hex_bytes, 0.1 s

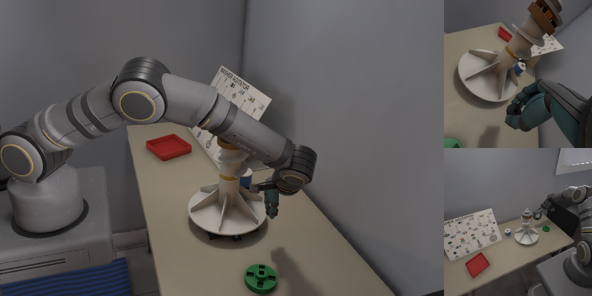R 143 524 689, 0 100 0, -3 0 100, 22, tips 12 20 104, 18 54 105, 3 55 105. Base. Camera 657, 2 47 88, 100 -5 0

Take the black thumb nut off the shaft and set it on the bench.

77F8108E57F98008A8EA2800800800800800800800800800800800800
